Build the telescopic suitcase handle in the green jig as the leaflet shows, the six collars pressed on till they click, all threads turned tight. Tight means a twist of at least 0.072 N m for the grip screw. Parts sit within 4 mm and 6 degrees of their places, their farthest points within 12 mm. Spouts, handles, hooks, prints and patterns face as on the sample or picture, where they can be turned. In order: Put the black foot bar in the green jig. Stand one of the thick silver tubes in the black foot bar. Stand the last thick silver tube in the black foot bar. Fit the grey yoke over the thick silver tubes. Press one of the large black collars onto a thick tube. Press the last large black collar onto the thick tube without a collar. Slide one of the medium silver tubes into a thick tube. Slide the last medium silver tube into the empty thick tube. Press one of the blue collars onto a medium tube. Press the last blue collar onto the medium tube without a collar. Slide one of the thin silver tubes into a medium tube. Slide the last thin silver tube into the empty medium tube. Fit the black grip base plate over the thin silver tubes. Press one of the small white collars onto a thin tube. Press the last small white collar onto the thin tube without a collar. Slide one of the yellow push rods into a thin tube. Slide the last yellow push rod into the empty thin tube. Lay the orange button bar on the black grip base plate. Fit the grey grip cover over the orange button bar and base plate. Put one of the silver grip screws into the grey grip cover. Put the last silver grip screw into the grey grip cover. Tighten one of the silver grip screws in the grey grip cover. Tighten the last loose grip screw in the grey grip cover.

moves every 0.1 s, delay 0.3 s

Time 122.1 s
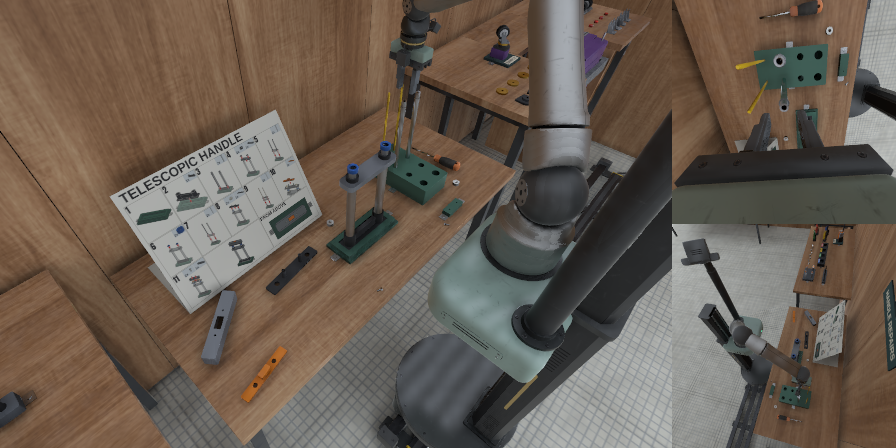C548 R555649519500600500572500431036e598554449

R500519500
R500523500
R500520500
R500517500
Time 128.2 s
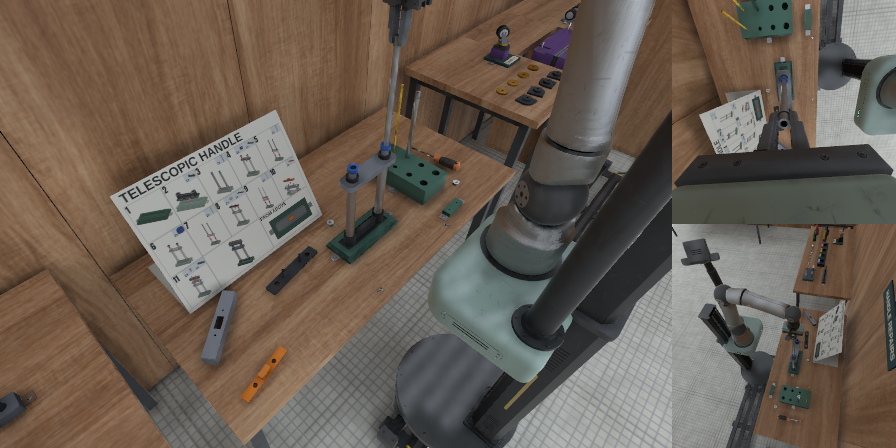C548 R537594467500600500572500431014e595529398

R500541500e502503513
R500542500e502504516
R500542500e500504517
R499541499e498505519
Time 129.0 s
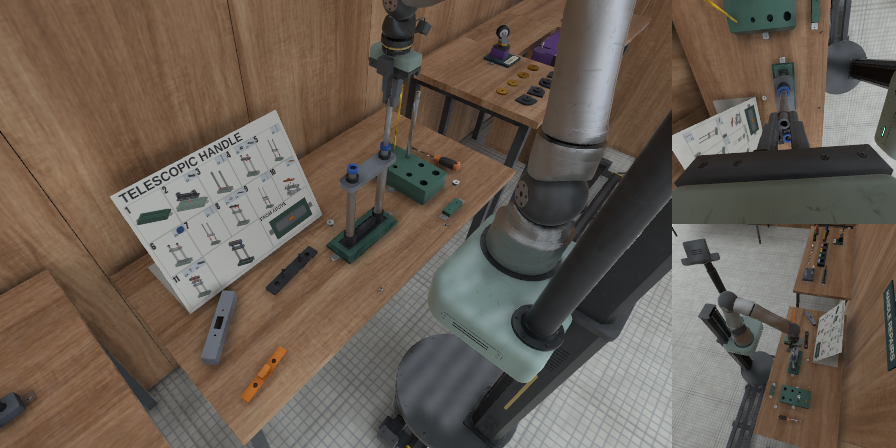C548 R537631467500600500572500431014e595532409

R500528500
R500520500
R500515500
R500512499
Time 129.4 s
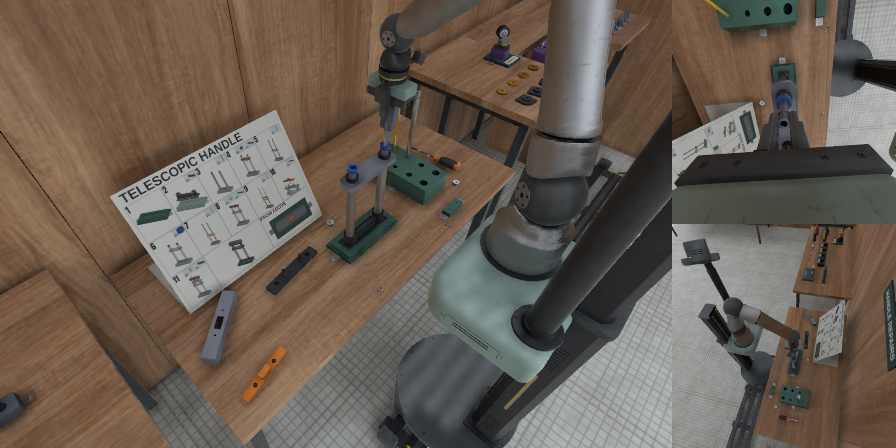C548 R537647467500600500573500431014e592535419

R500507500
hold
R500500500
hold
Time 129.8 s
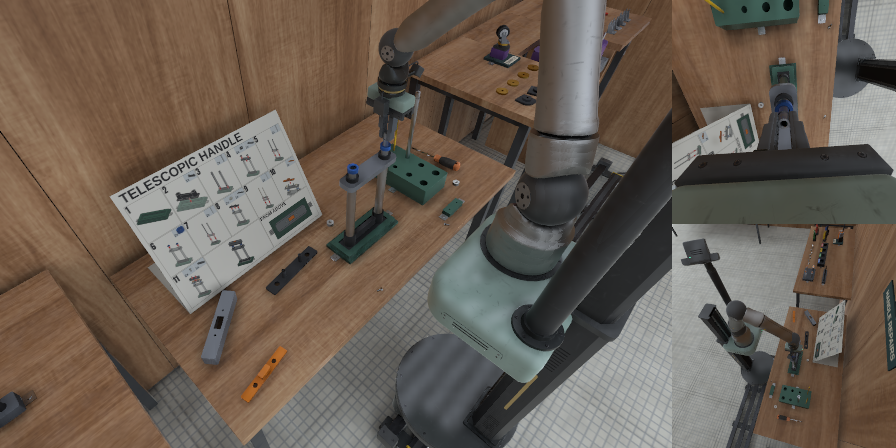C548 R537654467500600500572500431014e591537423

R501500500500500500510
R501500500500500500509
hold
hold
hold
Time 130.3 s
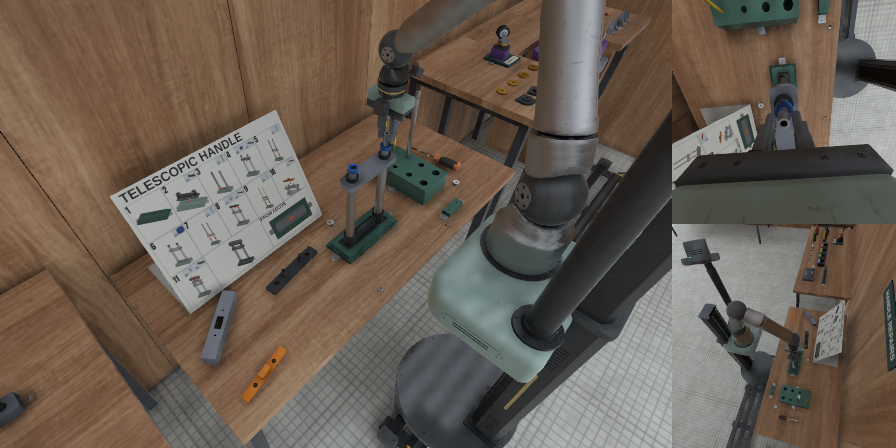C548 R537654467500600500572500431023e591537423

hold
hold
hold
hold
hold
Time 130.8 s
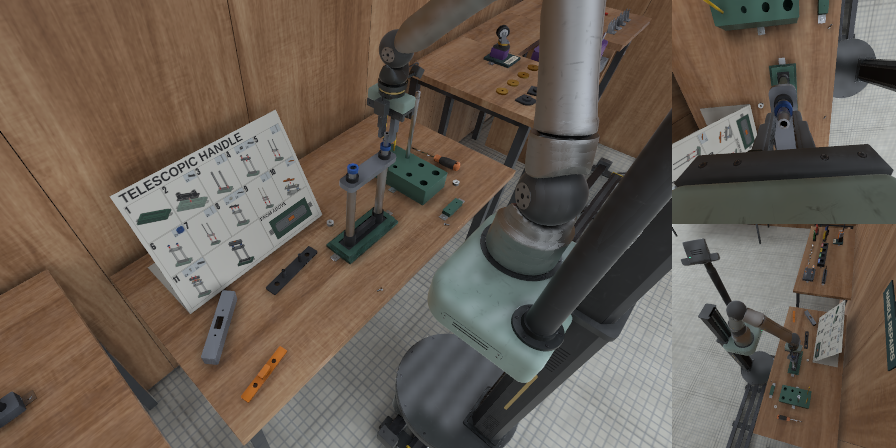C548 R537654467500600500572500431023e591537423

R500489500500500500512
R501478503e507494490
R507478516e510497497
R515485532
R520493543
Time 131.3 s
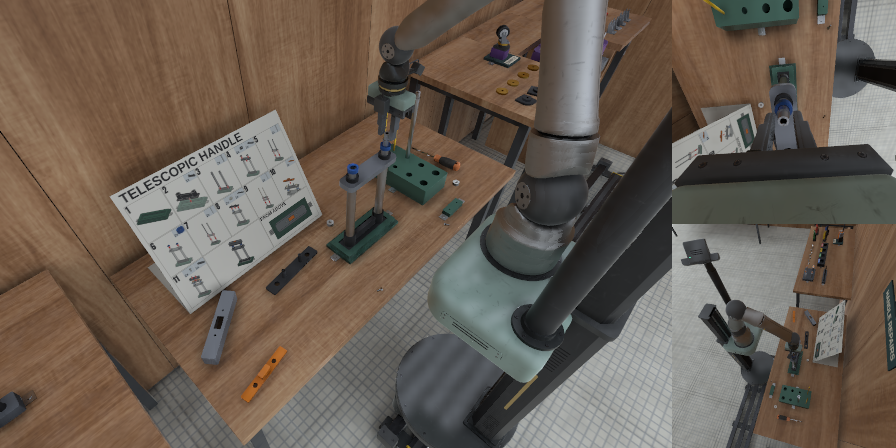C548 R537651467500600500572500431035e591537422

R522498547
R523500549
R524500550
R524500549e511517527
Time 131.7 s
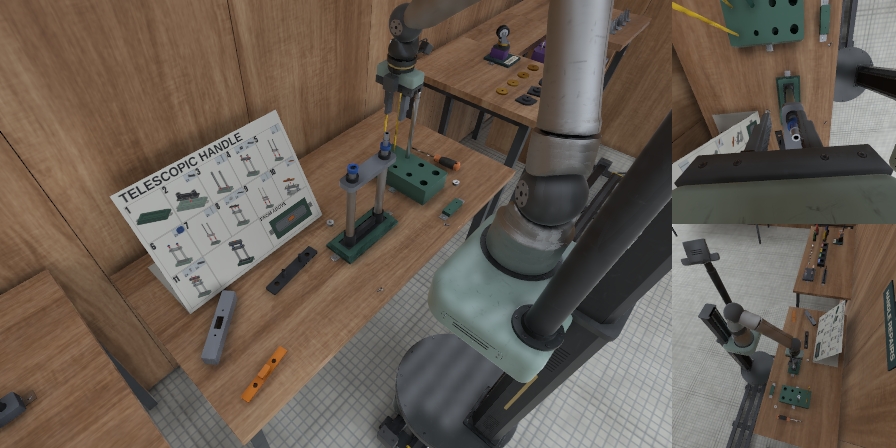C548 R544645482500600500572500431035e595537424

R523500549e512519528
R523500549
R523500549
R522500548
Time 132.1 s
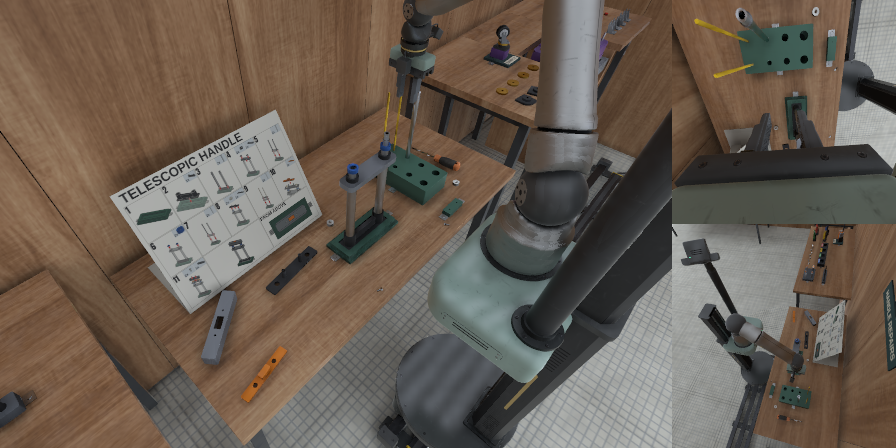C548 R554645504500600500572500431035e599544436

R521501544
R514508531
R508513517
R503509507
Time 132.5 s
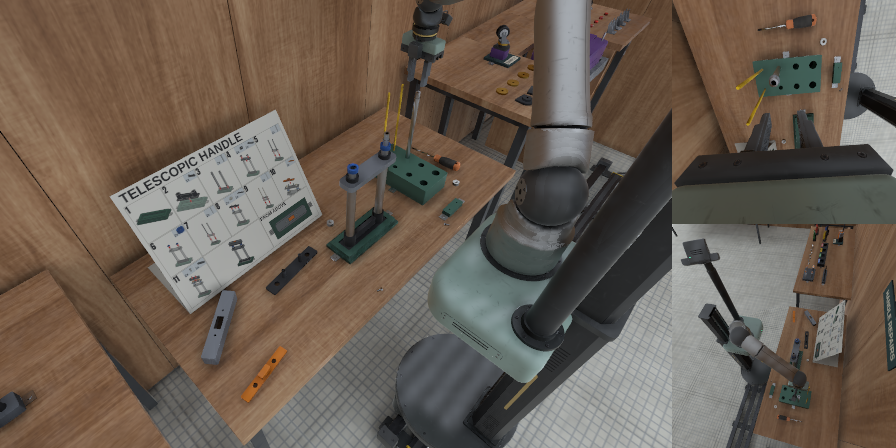C548 R565645527500600499572500431035e602556451

hold
R499500500
hold
hold
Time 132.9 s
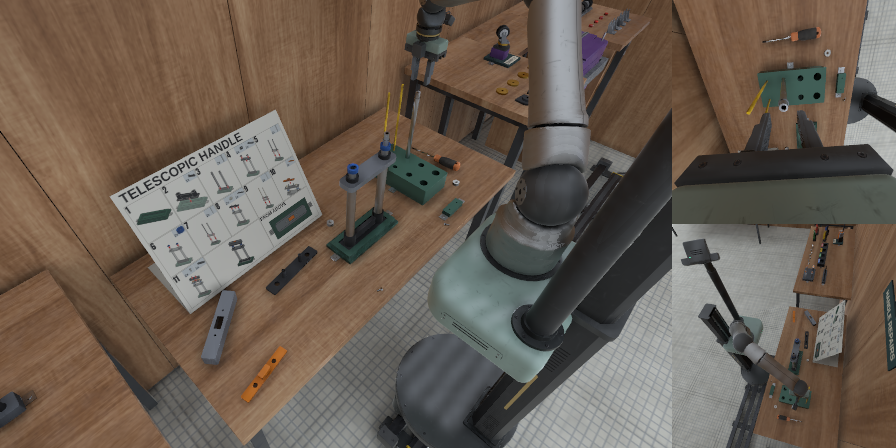C548 R567648532500600500572500431035e602560454

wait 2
R500509500
R501519500e504507506
R501523501
R500521501
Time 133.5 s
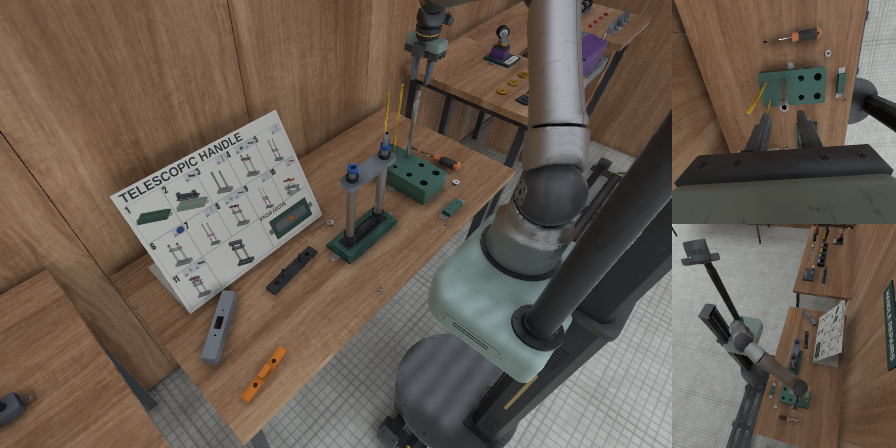C548 R567649532500600500572500431035e602560454

R499518500
R500515500
R501509500
hold
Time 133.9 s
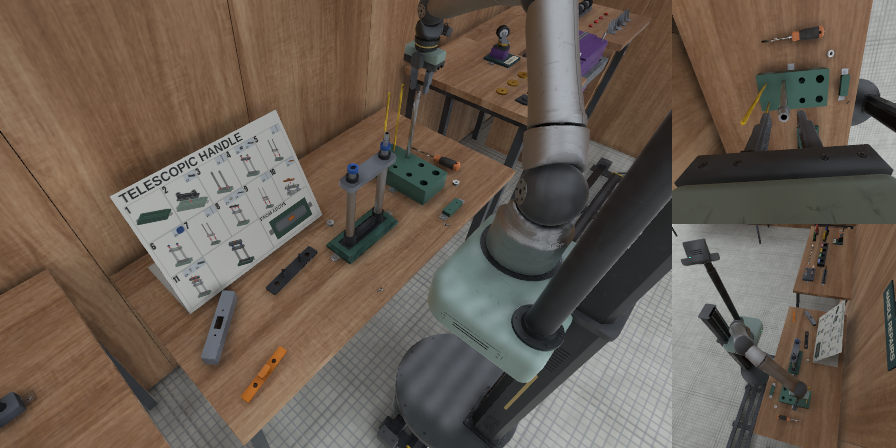C548 R567657532500600500572500431035e603563457

hold
hold
hold
hold
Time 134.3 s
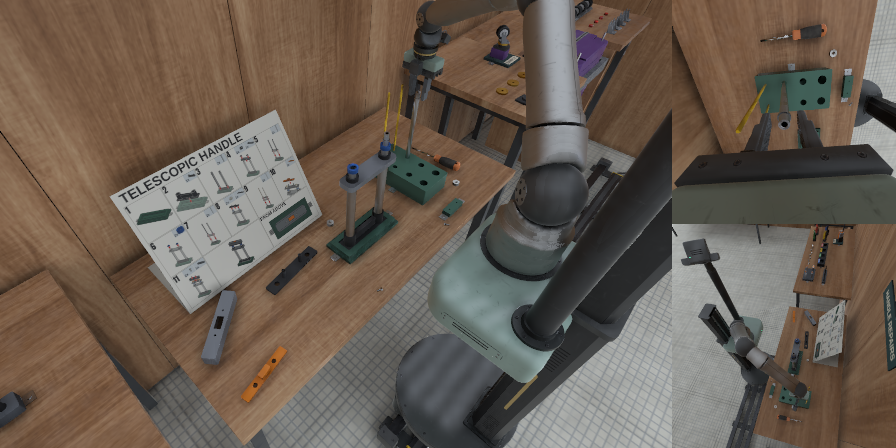C548 R567661532500600500572500431035e603564458

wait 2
R500499500500500501465
hold
R501500500
hold
R500500500
hold
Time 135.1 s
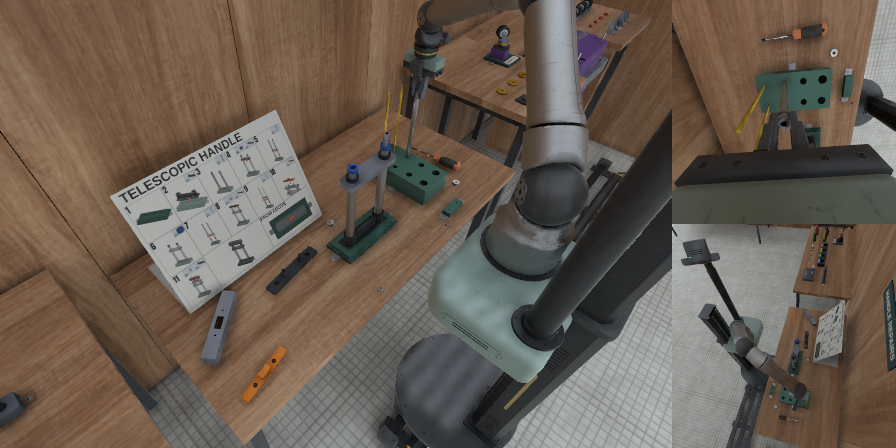C548 R567661532499600500572500431014e603564458

hold
R500489500
R500478500
R500470500
R500467500
R500465500
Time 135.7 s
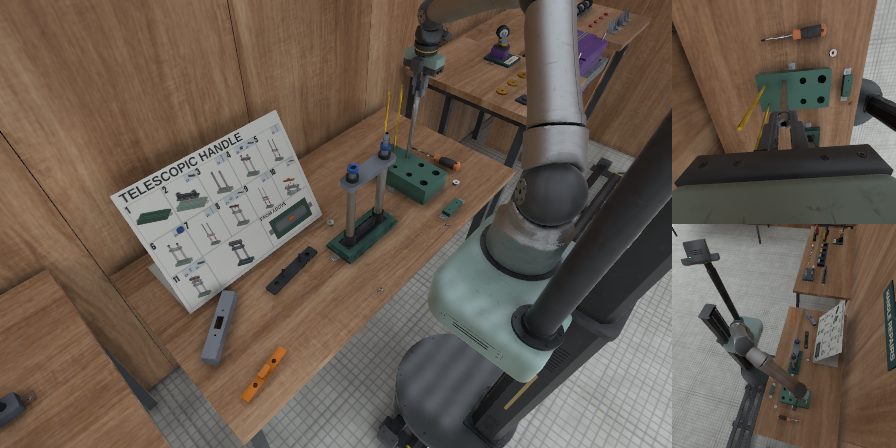C548 R567658532499600500572500431014e603564458

R499465499e501491492
R493465495e499489490
R487465489e495487487
R478465482e492484484
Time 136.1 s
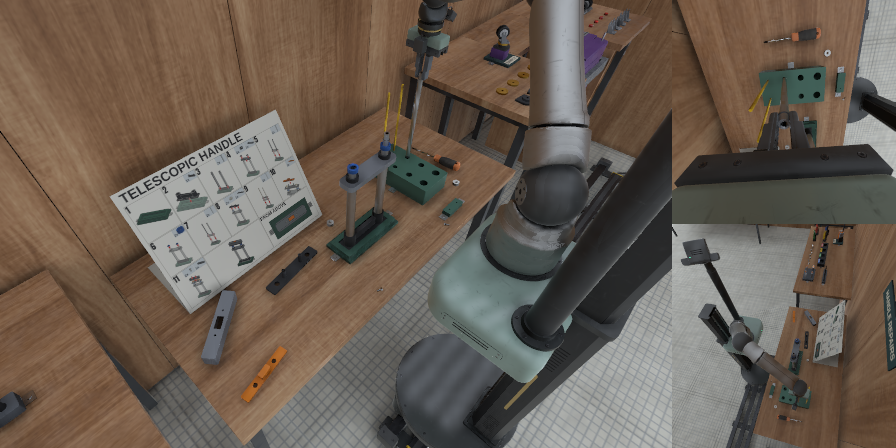C548 R567644532499600500572500431014e603559454

R471466476e489483482
R469466474e488484481
R469466473e488486482
R469467474e489488483
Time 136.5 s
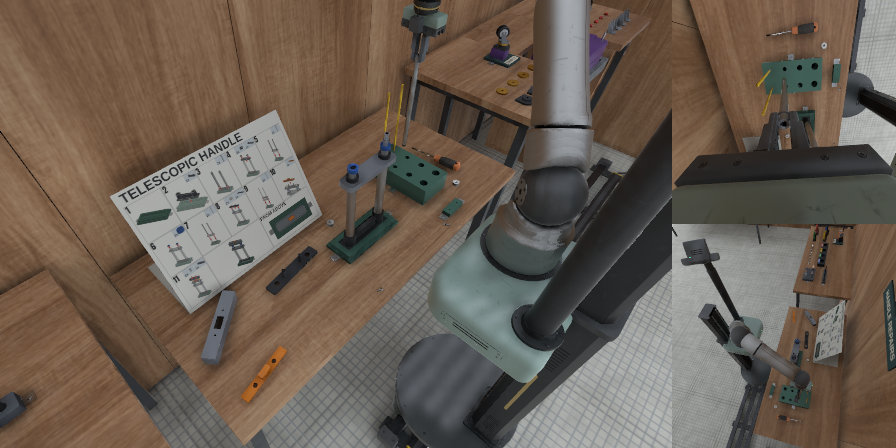C548 R560628526499600500572501431014e601553448

R469467474e488489484
R469466474e488490485
R469466473e489491486
R470468470
